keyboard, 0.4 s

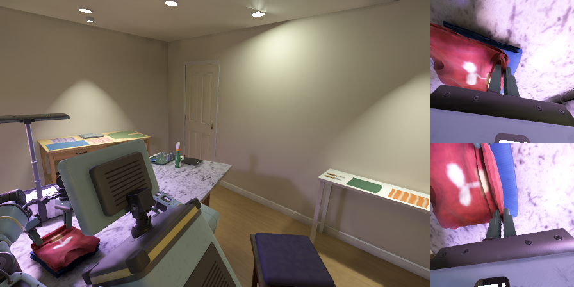R -647 642 875, 4 98 -21, -91 12 40, 6. L -696 643 762, 20 97 16, -90 12 41, 7. Base. Camera 727, 1 25 97, 100 -5 0

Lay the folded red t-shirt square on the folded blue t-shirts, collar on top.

R> a4 w4 L> a3 w5 x1
